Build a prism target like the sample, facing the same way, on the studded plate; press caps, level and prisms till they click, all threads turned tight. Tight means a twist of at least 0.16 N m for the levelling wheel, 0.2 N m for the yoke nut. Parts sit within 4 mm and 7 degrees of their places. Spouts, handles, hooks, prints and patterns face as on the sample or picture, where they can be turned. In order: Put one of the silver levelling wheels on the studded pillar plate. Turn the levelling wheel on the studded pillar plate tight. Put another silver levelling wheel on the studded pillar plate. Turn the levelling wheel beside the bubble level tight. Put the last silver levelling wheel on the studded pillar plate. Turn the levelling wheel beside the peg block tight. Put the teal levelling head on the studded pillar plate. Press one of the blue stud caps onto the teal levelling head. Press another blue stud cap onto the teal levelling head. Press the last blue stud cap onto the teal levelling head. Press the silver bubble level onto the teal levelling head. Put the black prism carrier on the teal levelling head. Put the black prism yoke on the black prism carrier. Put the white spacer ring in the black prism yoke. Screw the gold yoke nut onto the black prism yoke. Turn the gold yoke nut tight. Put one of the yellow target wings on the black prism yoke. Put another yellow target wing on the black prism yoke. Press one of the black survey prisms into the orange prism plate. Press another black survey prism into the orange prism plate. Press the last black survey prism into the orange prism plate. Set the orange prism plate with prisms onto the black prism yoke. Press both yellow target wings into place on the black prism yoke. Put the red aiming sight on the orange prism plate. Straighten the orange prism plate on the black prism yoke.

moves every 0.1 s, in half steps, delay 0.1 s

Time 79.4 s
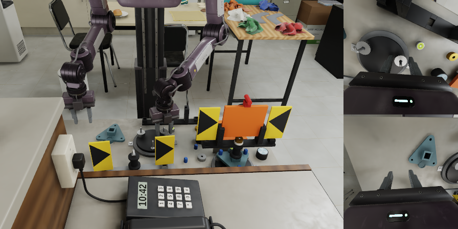C536 R418667464500600500599500516044e430594552 L498685470500600500590500543044e550598535

L500498502500396498500
L500498502498398500500
L500500502498422500500
L500500502500464498500
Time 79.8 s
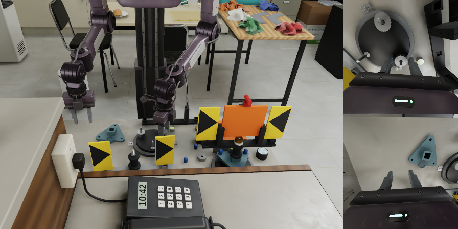C536 R418667464500600500599500516044e430594552 L498685470500600500531500595044e543598542

hold
hold
hold
L500498502500502500460
